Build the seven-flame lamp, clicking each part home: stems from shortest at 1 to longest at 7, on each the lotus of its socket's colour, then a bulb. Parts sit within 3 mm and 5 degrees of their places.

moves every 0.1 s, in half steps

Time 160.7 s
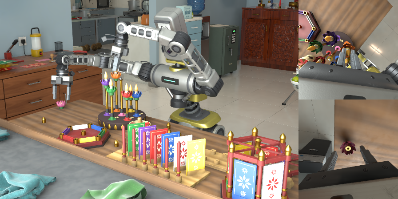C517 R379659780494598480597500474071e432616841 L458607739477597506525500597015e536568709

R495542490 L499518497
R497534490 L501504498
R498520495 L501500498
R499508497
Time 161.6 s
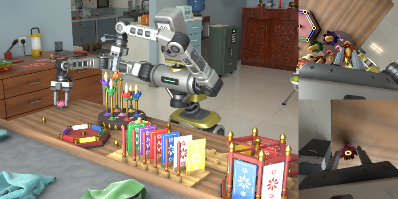C517 R378665778495598480597500474052e431617840 L458607738480598505526500597025e535569710

R500500500500500500490
R500498500500500500490 L499494502
R500486500500500500490 L502464501
R503472499 L510436497
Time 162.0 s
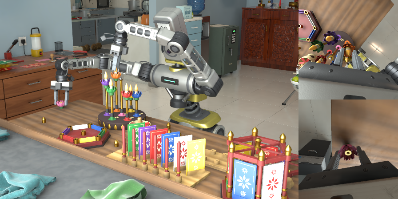C517 R378664778495598480597500474051e431617840 L458604738480598505526500597025e535569711

R512456496 L523446483
R523442489 L536472466500498500500
R540428476500498500500 L554494445
R557420465 L568506431500496500507
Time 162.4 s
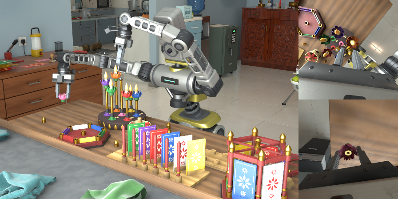C517 R383652775495598480597500475051e432614840 L466597732480598505525501597025e542566706

R567418461 L575514423e583492430
R568422459e499466485 L575518423501496498500e583498434
R569426457503502499500e500458477 L575520423501496498500e582506438
R571428456505502498500 L575522423500496500500
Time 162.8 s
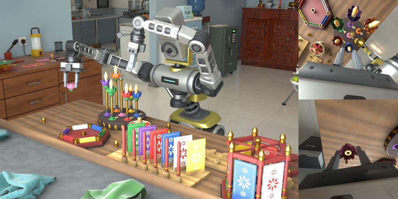C517 R397635766494598480597500474051e432607837 L482600715480598505522500598025e560565691

R574430454505502498500 L575524423500496500500
R574432454505502498500 L572524424501496498500
R575434453507502498500 L572524424499496497500
R575436451508500496500 L572524424498496499500e578530467
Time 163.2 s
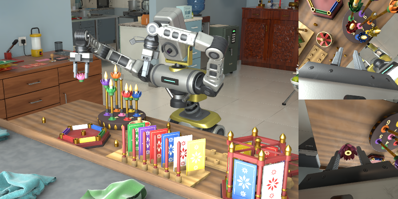C517 R413620756495599485596500473051e432597828 L498606698480598504519500598032e577571680

R578438450505500498500 L572524424500494500500e579534471
R579442448503502499500 L572526424e575540474
R581446446503502499500e524444447 L574528425501496498500
R582450445 L572528424498494499500
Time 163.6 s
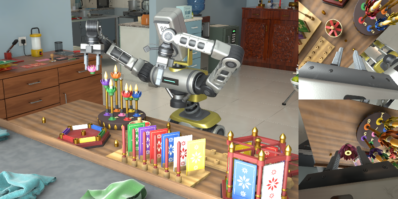C517 R431607745496599488596500472051e435586816 L513611682479598504516500599032e593580674

R584456443 L572526424498494499500
R585462441496498501500 L572528424501494498500
R588472438494498500500 L572530424501496498500
R590484439493498502500e532466452 L572530424500496500500e554548498
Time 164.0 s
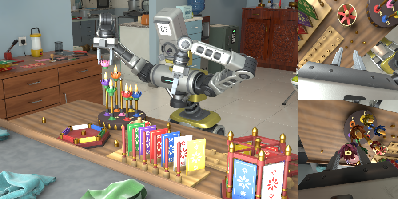C517 R449599732496599486596500473051e441577803 L529617665479598503512500599032e607592670

R585504441493498502500e530472460 L572528424498494499500
R575522451491498501500 L572528426498494499500
R551532465491498501500 L572530426500496500500
R528532482 L572530424500496500500
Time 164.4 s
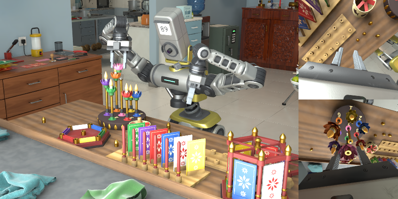C517 R465602722495598481597500474051e445573796 L545624649479598502509500600032e617602671

R511518493498498499500 L572530424498496499500
R503506499 L570532425499494497500
L570532425
L570532425500496500500
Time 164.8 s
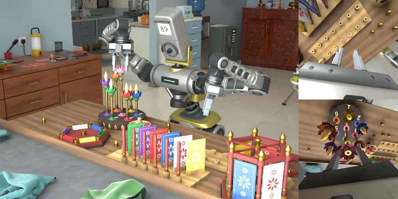C517 R466604721495598480597500475051e445573796 L560631632479598501505500600032e622610672

L570534425500496500500
L570536425498496499500e507506505
L570536425498496499500
L569534427498496499500
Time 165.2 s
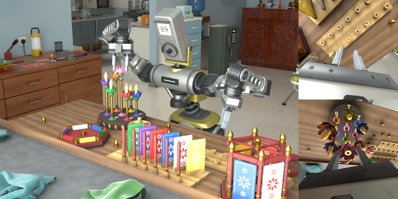C517 R466604721495598480597500475051e445573796 L575638616479598501502500600032e623612672

L564538430498496499500
L555538435
L539532452498498499500
L523524472
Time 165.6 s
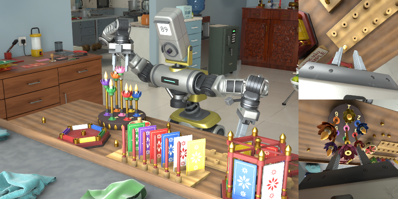C517 R466604721495598480597500475051e445573796 L587646603479598500500500600032e619612670

L509512486
hold
hold
hold
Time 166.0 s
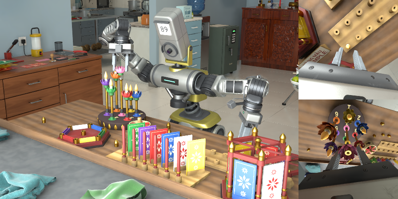C517 R466604721495598480597500475051e445573796 L589648602479598500500500600032e619612669

hold
L500500500
R500506500
R501516498
R501524498
